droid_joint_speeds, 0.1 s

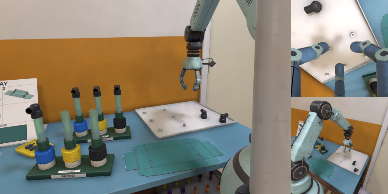R joints 24 28 98 3 49 -128, 465 -207 196, 0 0 -100, -21 98 0, 44, tips 0 -30 146, 26 15 147, -26 15 147. Torso joints 307. Base. Camera -154 449 406, 82 -50 -28, -53 -85 -3

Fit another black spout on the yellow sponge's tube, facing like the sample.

[0.32, 0.38, -0.25, 0.06, -0.14, -0.11, 0.69, 0.000, 0.000, 0.000, 0.000, 0.000, 0.000, 0.000, 0.000, 0.000, 0.000, 0.000, 0.000, 0.00]
